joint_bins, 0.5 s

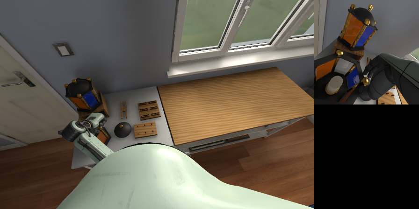R joints -45 10 111 -31 -98 49, 503 283 928, 0 0 -100, 97 -25 0, 36, tips 19 29 149, 31 83 150, 8 84 150, -13 49 79. Torso joints 698. Base. Camera 101 -13 1667, 56 -10 -82, -18 -98 0

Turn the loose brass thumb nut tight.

130 132 135 128 117 120 79 128 128 128 128 128 128 128 128 128 128 128 128 128 128 128 128
